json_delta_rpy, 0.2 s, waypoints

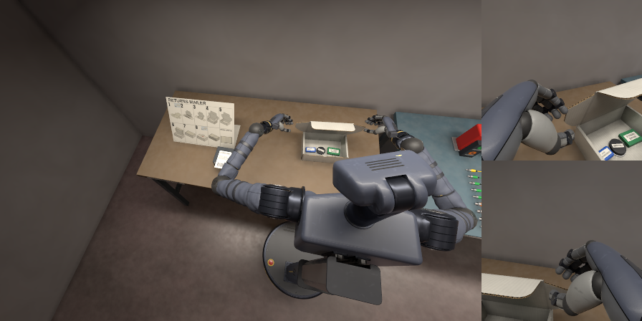R 583 -159 1111, 32 62 -72, 94 -11 32, 26, tips 15 27 124, 21 68 125, 4 67 125, -12 68 122, -28 70 110. L 565 208 1061, 11 -69 -71, -97 9 -24, 26, tips 15 -26 124, 21 -67 125, 4 -67 125, -13 -68 122, -28 -70 109. Base. Camera -135 226 2022, 42 18 -89, 21 -97 -10

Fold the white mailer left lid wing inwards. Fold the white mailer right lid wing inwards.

{"right": {"position": {"x": 20.0, "y": -39.7, "z": -18.5}, "rotation": {"roll": 8.2, "pitch": 8.5, "yaw": 2.8}, "thumb": {"thumb_x": 0.0, "thumb_y": -0.4, "thumb_z": 0.1}, "index": {"index_x": 0.5, "index_y": -0.1, "index_z": 0.1}, "middle": {"middle_x": 0.0, "middle_y": -0.5, "middle_z": -0.5}, "little": {"little_x": 0.0, "little_y": -0.1, "little_z": 0.0}}, "left": {"position": {"x": 14.1, "y": 2.9, "z": 8.8}, "rotation": {"roll": -5.9, "pitch": 6.8, "yaw": 7.1}, "thumb": {"thumb_x": 0.0, "thumb_y": 0.1, "thumb_z": -0.4}, "index": {"index_x": 0.0, "index_y": -0.2, "index_z": 0.0}, "middle": {"middle_x": 0.0, "middle_y": -0.2, "middle_z": -0.4}, "ring": {"ring_x": 0.0, "ring_y": 0.1, "ring_z": 0.0}, "little": {"little_x": -0.1, "little_y": 0.2, "little_z": 0.0}}}
